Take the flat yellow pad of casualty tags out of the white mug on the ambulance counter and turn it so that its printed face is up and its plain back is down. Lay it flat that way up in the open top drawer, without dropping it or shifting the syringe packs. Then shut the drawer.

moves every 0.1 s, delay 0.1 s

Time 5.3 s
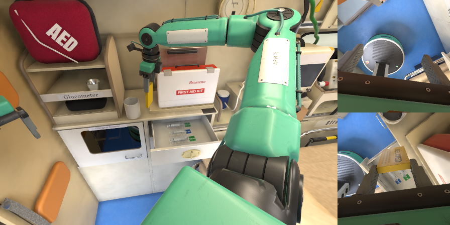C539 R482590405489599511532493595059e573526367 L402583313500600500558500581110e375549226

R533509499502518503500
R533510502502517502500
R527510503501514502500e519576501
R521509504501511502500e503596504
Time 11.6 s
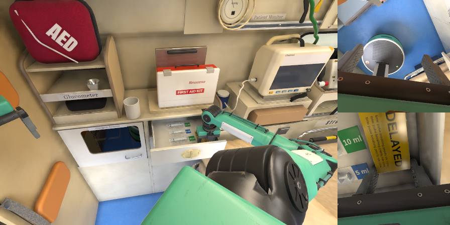C539 R552671392500600501599500512063e614610322 L402583313500600500558500581110e375549227

hold
R501497499
R501484499
R500467499
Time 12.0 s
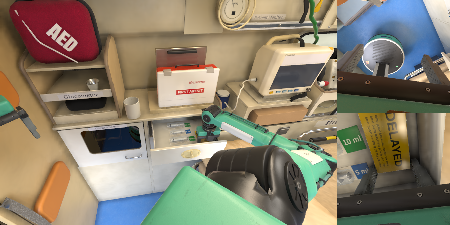C539 R552671392500600500599500512064e614610322 L402583313500600500558500581110e375549227

R499456499
R499452498500500500486
R497456493501499500500
R494463486503499500477e504495498
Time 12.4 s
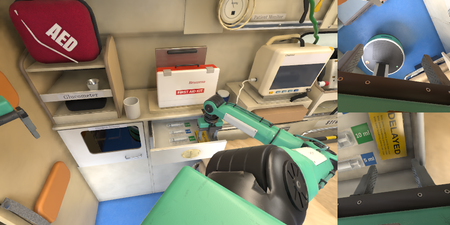C539 R552654391500600500599500511061e615607323 L401583313500600500558500581110e375549227

R489476475506500501500e506501487
R485487466509499502490e507507477
R482495458511499502500
R480500455512499502500
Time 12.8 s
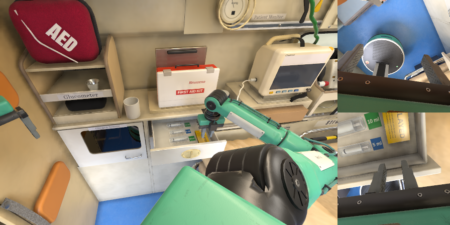C539 R547644382499600509599500513028e617607317 L402583313500600500558500581110e375549226

R480503456512499502500
R480507461512499502500
R480518473512499502500
R480528486511499502500e498509486
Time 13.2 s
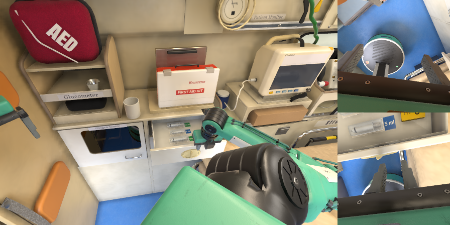C539 R539645365496596527599500514028e620612304 L402583313500600500558500581110e375549227

R482529498509499501500e495510496
R486526507507499501500e493511500
R491517513504499501500e493508506
R496508516e495504511
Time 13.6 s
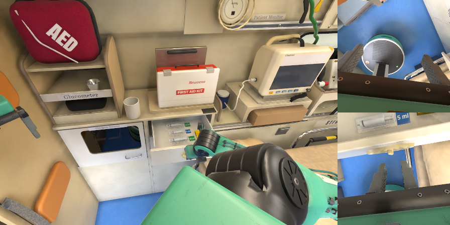C539 R531657363494591541599500515028e618617300 L402583313500600500558500581110e375549227

R499502511
hold
R500498499
hold
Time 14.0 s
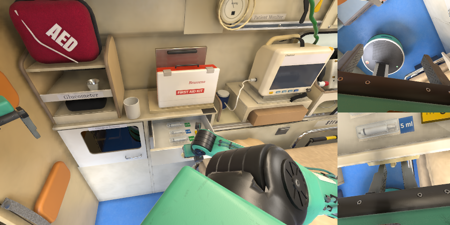C539 R530660368494591541599500515028e616618302 L402583313500600500558500581110e375549227

R500499499501500500490
R500499500
R500499501
R500499500500500500482
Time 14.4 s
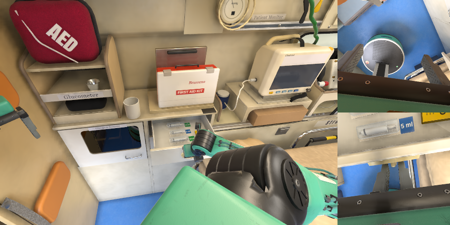C539 R530659368494590542599500515018e616618302 L402583313500600500558500581110e375549227

hold
hold
hold
R499499500
R498499510
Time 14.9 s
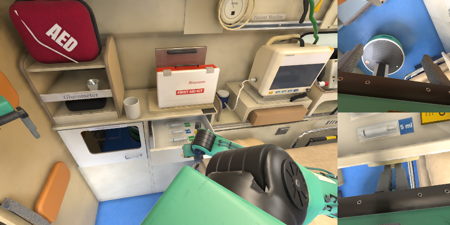C539 R530659368494591542599500515008e616618303 L401583313500600500558500581110e375549227

R496499522
R494499535
R493499542
R493499547e487498537
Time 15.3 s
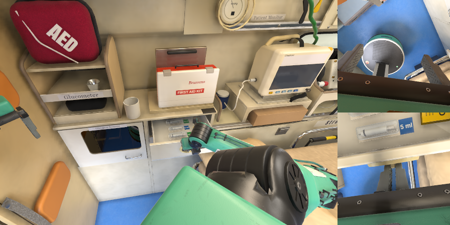C539 R528659380494591542599500515008e613619310 L401583313500600500558499581110e375549227

R493499549e486496537
R493499550e484495536
R494499548e483494534
R495499540
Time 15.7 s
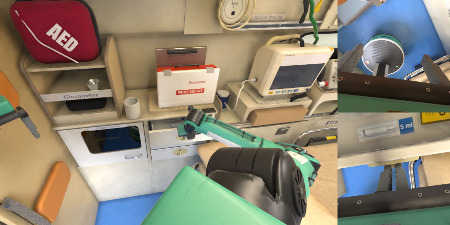C539 R525659400494591541599500516008e607617325 L402583313500600500558499581110e375549227

R497499533
R498499523
R499499516
R500499511
